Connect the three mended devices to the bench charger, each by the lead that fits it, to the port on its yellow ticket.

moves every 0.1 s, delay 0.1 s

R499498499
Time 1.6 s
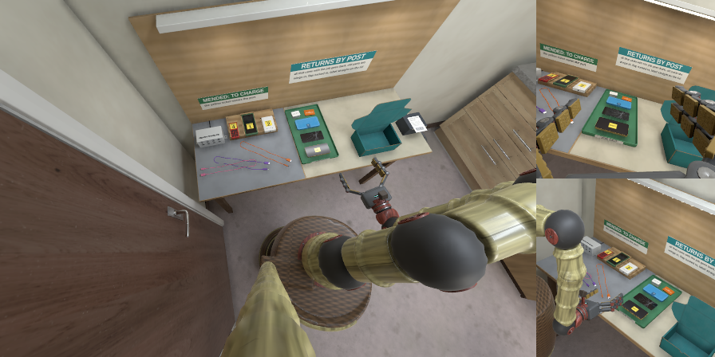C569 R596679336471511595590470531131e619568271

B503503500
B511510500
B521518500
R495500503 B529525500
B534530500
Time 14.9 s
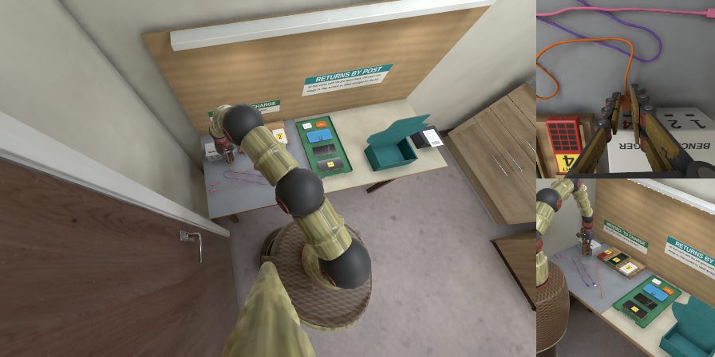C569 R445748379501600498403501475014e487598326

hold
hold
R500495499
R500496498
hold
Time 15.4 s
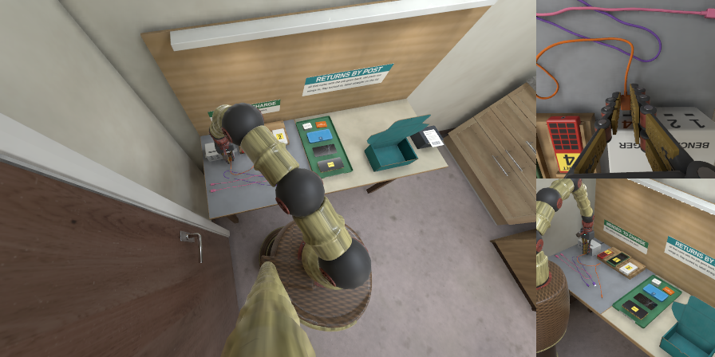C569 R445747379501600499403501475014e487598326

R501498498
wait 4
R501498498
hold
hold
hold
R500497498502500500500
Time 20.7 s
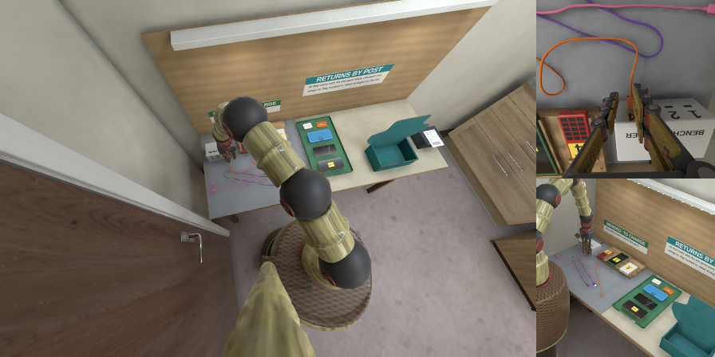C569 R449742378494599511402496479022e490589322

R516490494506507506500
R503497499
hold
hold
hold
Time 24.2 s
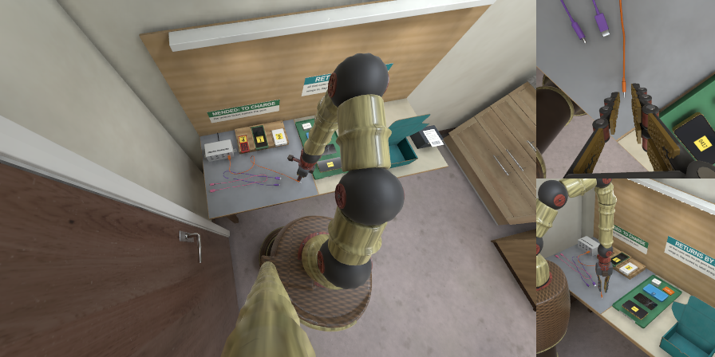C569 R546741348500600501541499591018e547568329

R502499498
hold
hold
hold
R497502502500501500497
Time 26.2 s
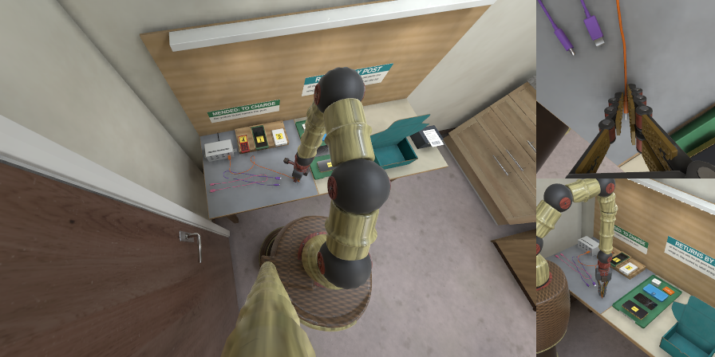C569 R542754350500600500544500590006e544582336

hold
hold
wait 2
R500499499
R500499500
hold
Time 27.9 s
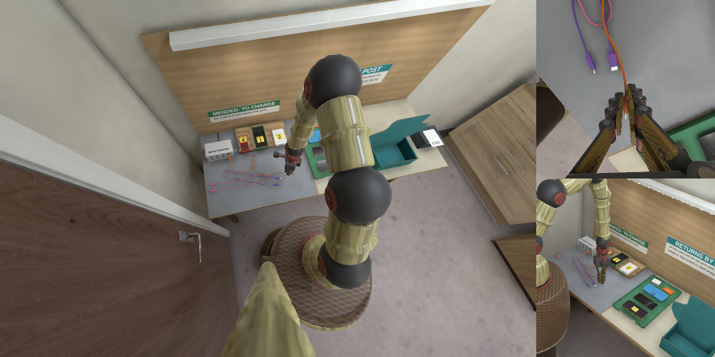C569 R528738356501600501519499598005e533568328

R458489514500470501500
R458492514500469501500
R459495514500468501500
R460498514500467501500
R462501513500467500500
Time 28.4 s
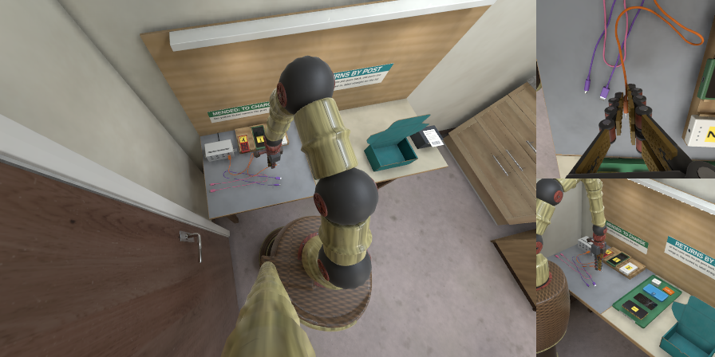C569 R505733364501600501463500593005e520567325

R464502513500467500500
R466504513500466501500
R468506513500466501500
R471508512500465501500
R474509512500465501500
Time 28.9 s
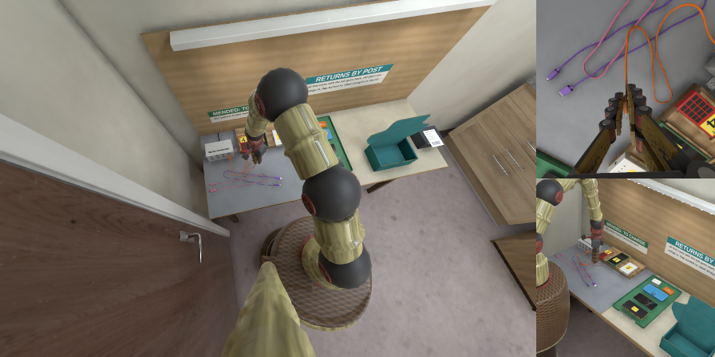C569 R484736372501600500412501548005e507576326

R477511511500465501500
R480513510500465501500
R484513509500468500500
R488512510501473500500
R493508509501483501500
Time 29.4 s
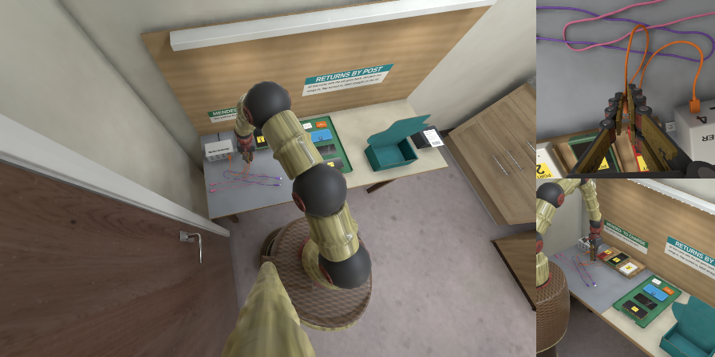C569 R473742377501600500400501492005e502585328

R497505508500493501500
R500501505
hold
hold
hold
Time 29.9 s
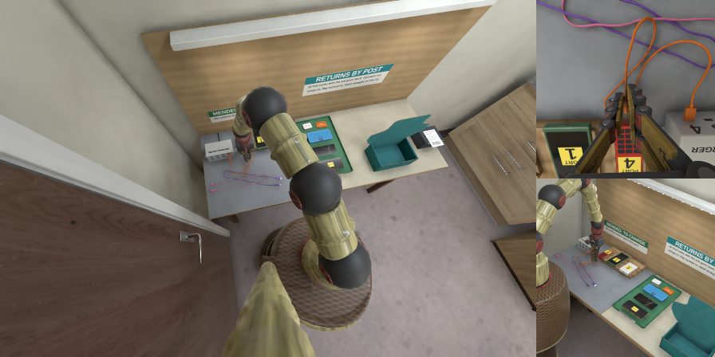C569 R471746381500600500403500477005e501589330

hold
hold
R500498499
R498497499500499500500
R497497500
R498497502
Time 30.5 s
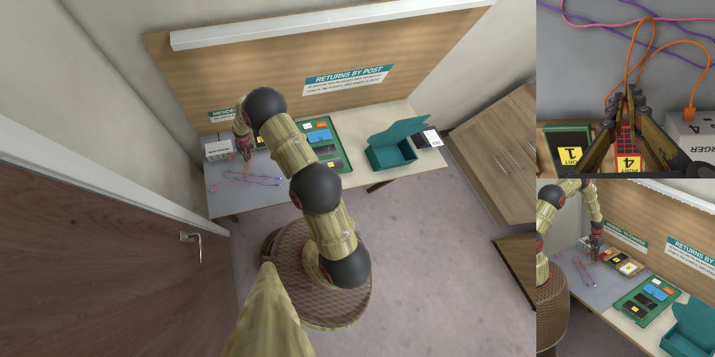C569 R470746381500600500403500476005e500589330

R500498503
R501498504
R500498504
R499498505
R499498505501500500500
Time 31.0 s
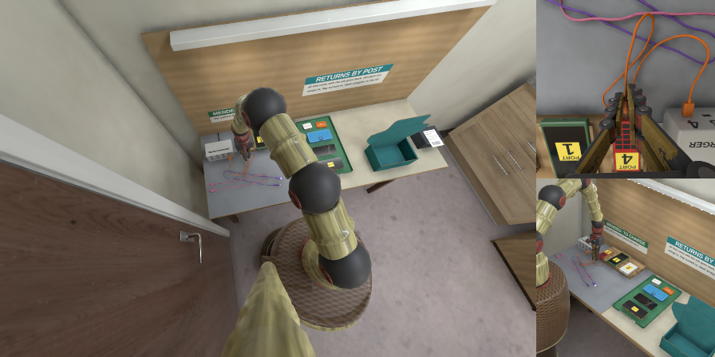C569 R470745383501600500403500476005e500590330

R499497505
R499497505
R499496506502500501500
R499495508503500501500
R498494509503500501500
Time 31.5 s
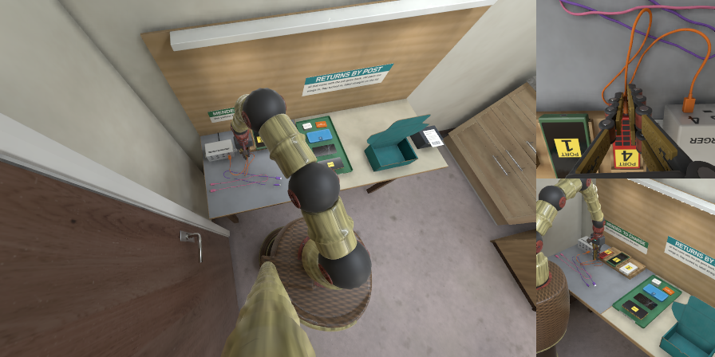C569 R469745385501600500403501476005e500591332

R498494509503500501500
R498493510504500501500
R497492512
R497491514505500502500
R496491517506500502500
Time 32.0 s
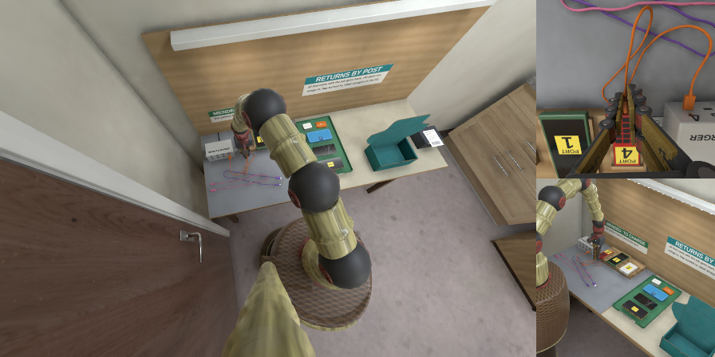C569 R469745387501600501403501476005e500592333

R501499500500500500500
hold
hold
R501497499
hold
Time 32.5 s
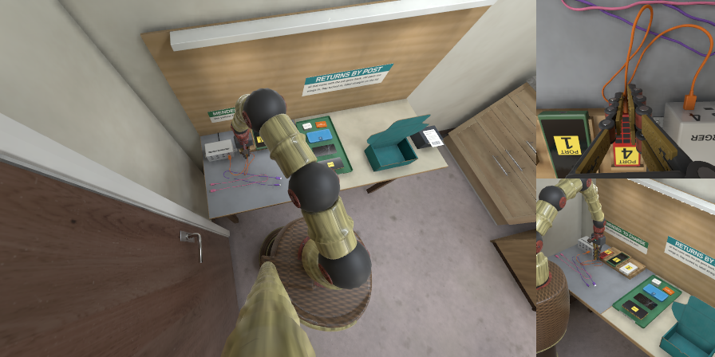C569 R469746386501600500403501475005e501592332

hold
R501497498
R501498497
hold
hold
hold
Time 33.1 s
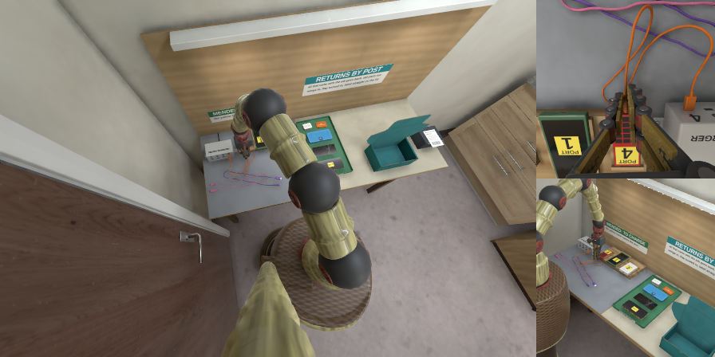C569 R469746386501600501403501476005e501591331

hold
R501498499500500500510
R501498499500500500508
hold
hold
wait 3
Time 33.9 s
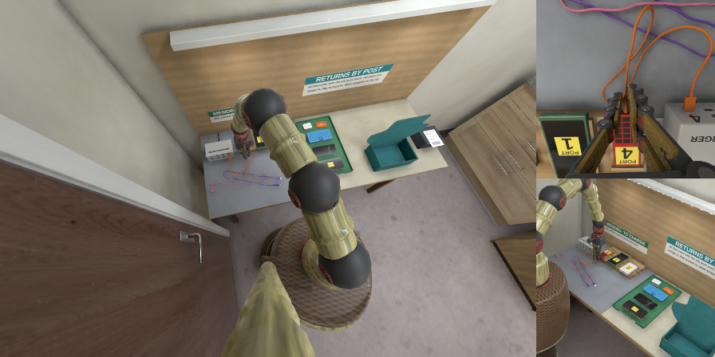C569 R469746386501600501403501476013e500591331

hold
R500496498
R499490496
R497483494501498501500
R491480490508492505500
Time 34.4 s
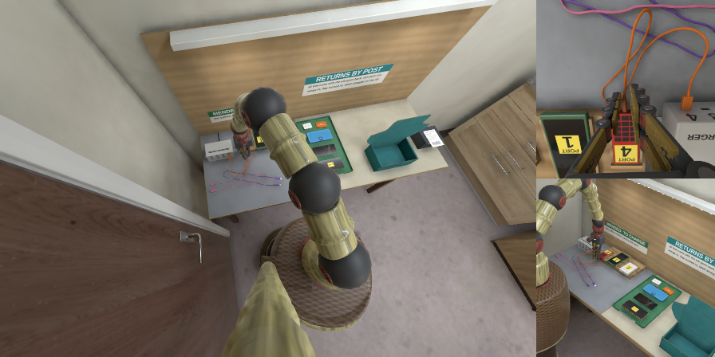C569 R469743385501600501403501475014e500590330

R485481485516486509509
R481484481520487511500
R477487480521491513500
R474490479521489513500
R472492476521485510500
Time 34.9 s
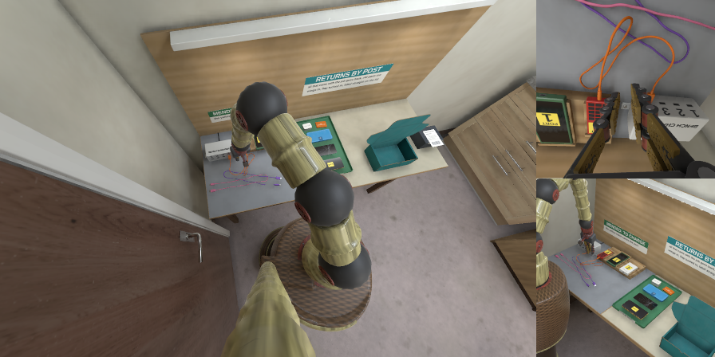C569 R458735377479593530410494456021e499577320

R470494474520480506500
R469495474519475501500
R470497474516472496500
R471498474513472492500
R471500474510472489500
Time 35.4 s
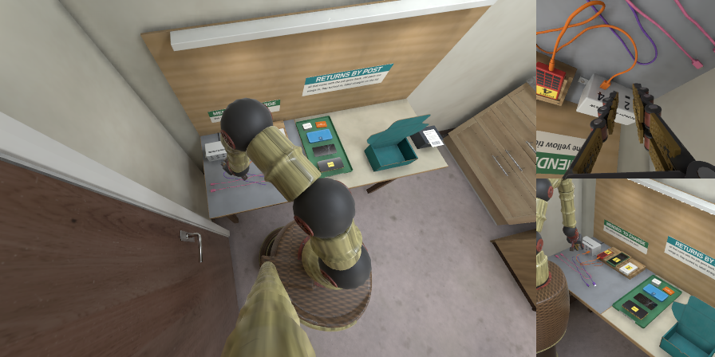C569 R442733364460580545437512423023e492578311

R471501473507471486500
R472502474503472484500
R473504474497475481500
R474506475491481479500
R476506477485488479500
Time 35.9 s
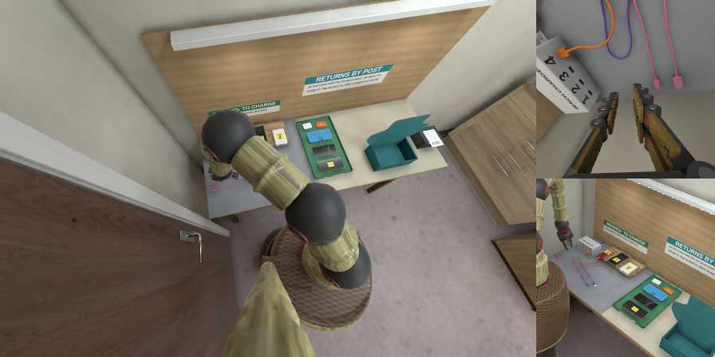C569 R425736350469591527491526404023e481578303

R481507480483492479500
R487506485486490479500
R492505489488488483500
R497504493492491489500
R500503496496495494500
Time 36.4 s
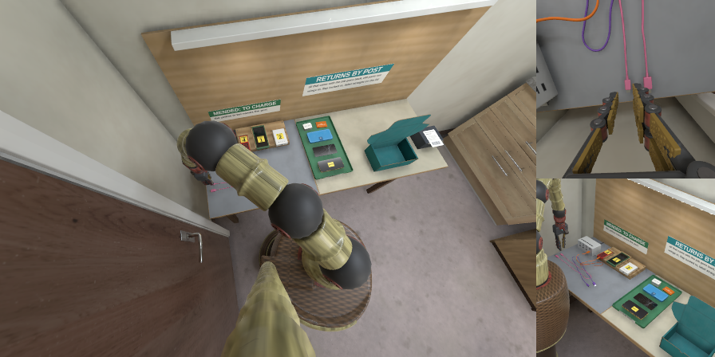C569 R419740342498600501514502401023e472587303

hold
hold
R501498499
hold
R501500499500500500496
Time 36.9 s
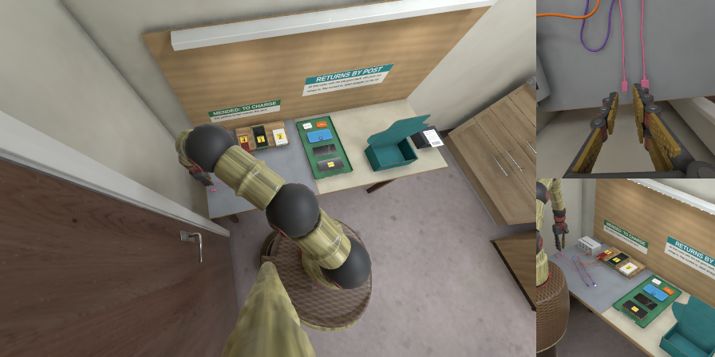C569 R419741342500600500516500401023e471589303

R505503500
R509507501499500501500
R511514502
R510519502
R506521500
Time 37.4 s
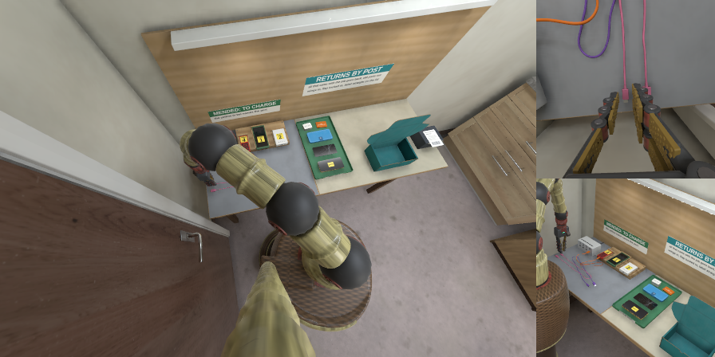C569 R422746343500600499516499401019e472591305

R503517499
R501511499
R501505499501501500481
hold
hold
